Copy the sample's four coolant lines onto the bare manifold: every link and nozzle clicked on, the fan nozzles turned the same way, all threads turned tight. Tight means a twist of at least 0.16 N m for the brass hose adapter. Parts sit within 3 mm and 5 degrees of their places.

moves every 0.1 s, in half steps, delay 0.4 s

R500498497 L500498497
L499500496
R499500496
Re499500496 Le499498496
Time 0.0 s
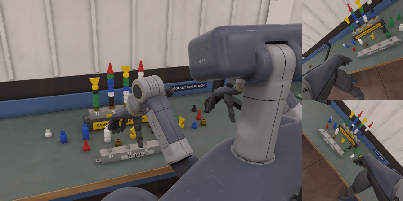C524 R564612482500600499440500580096t515488623i521606624m504606625r487607622l472604602e630611431 L481616444500600500560500420096t515512623i521394624m504394625r487393622l472396602e530619381

Re500496493 Le500494493
Re501496492 L500500497e501494492
Re500496490 Le501494492
Re500494490 Le502492489
R499500498e501492487 Le501490487
Re500492486 Le500490486
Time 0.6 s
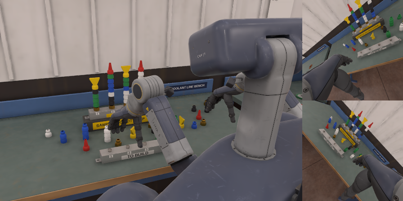C524 R564612481500600499440500580096t515488623i521606624m504606625r487607622l472604602e630611430 L481616444500600500560500420096t515512623i521394624m504394625r487393622l472396602e530618379

Re500492483 Le500488486
Re498492484 Le501488484
Re498490484 Le500488486
Re497490482 Le498488484
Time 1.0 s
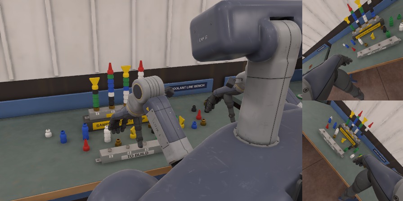C524 R564612482500600499440500580096t515488623i521606624m504606625r487607622l472604602e630609427 L481616444500600500560500420096t515512623i521394624m504394625r487393622l472396602e530615377

Re496490481 Le498486484
Re496488481 Le498484484
Re496488481 Le497484482
Re496488481 Le497484482
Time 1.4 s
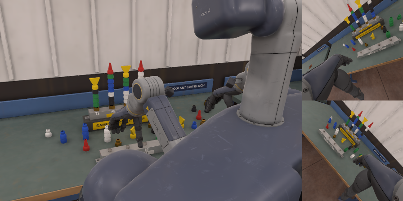C524 R564612482500600499440500580096t515488623i521606624m504606625r487607622l472604602e630606423 L481616444500600500560500420096t515512623i521394624m504394625r487393622l472396602e530613373

R500496497e496488483 Le497484485
Re496490488 Le498488490
Re498492490 Le497490492
hold
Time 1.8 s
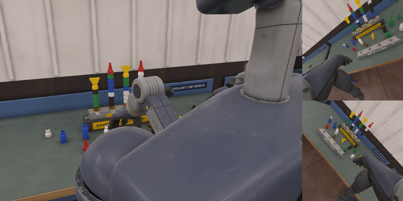C524 R564612482500600499440500580096t515488623i521606624m504606625r487607622l472604602e629604419 L481616444500600500560500420096t515512623i521394624m504394625r487393622l472396602e529609369

Re498496497 L499496498e500494497
hold
hold
hold
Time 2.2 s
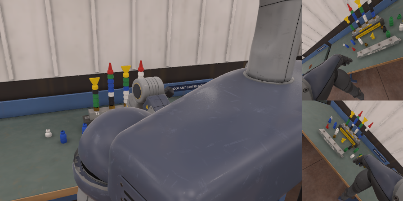C524 R564612482500600499440500580096t515488623i521606624m504606625r487607622l472604602e628602417 L481616444500600500560500420096t515512623i521394624m504394625r487393622l472396602e529607367

hold
hold
L499494498502500499500
L501486504504500499500
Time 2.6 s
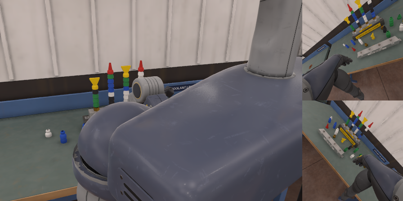C524 R564612482500600499440500580096t515488623i521606624m504606625r487607622l472604602e628602416 L481616444500600500560500420096t515512623i521394624m504394625r487393622l472396602e529607367

L500476510509500499500e489500508
L499466516513500498500e479504512
L499458520515498497500e477502516
L503448525519500496500e474500518
L505440528522502497500e471500521
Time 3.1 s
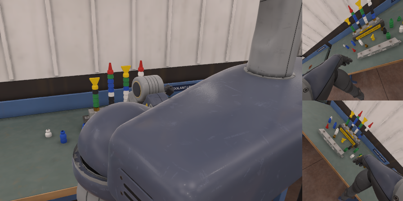C524 R564612482500600499440500580096t515488623i521606624m504606625r487607622l472604602e628602416 L481613446500600503560502420096t515512623i521394624m504394625r487393622l472396602e528606368

L505434528522502497500e466500521
L508430526524502495500e460500523
L513428525525504497500e455500522
L516428523525506497500e450500523
